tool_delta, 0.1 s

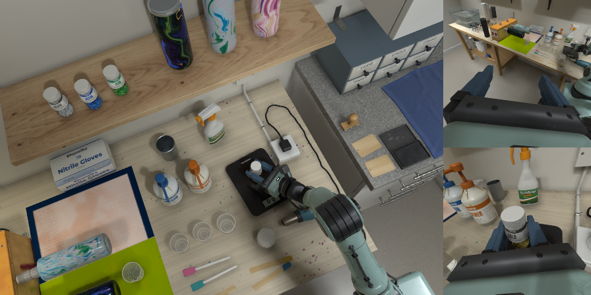R 22 1198 449, -77 28 58, 60 0 80, 41. L 227 870 -502, -74 38 55, 63 14 76, 94. Camera 1290, -7 91 41, 100 7 0

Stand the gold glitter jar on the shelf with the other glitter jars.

R531498493500500500496 L529495488500500500500
